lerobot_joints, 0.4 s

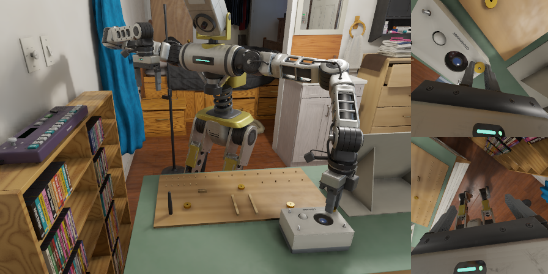R joints 110 41 -85 123 -68 96 -96, 320 -119 327, 0 0 -100, 0 -100 0, 110. L joints 12 90 -38 70 -81 66 -122, 305 637 82, 0 0 -100, -98 18 0, 22. Torso joints 421. Base. Camera 1013 748 569, -71 -58 -40, -63 78 0
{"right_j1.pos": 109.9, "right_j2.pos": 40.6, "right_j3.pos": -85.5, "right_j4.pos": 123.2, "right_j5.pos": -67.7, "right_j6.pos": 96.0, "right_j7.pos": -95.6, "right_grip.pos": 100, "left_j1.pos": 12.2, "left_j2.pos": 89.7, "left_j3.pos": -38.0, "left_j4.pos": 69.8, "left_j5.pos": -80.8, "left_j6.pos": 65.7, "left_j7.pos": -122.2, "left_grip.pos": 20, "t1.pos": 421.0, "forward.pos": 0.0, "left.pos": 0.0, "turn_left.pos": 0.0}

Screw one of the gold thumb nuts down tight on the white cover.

{"right_j1.pos": 109.9, "right_j2.pos": 40.7, "right_j3.pos": -85.4, "right_j4.pos": 123.2, "right_j5.pos": -67.6, "right_j6.pos": 96.1, "right_j7.pos": -95.6, "right_grip.pos": 100, "left_j1.pos": 11.8, "left_j2.pos": 90.5, "left_j3.pos": -38.4, "left_j4.pos": 70.7, "left_j5.pos": -80.2, "left_j6.pos": 65.1, "left_j7.pos": -123.0, "left_grip.pos": 34, "t1.pos": 420.7, "forward.pos": 0.0, "left.pos": 0.0, "turn_left.pos": 0.0}
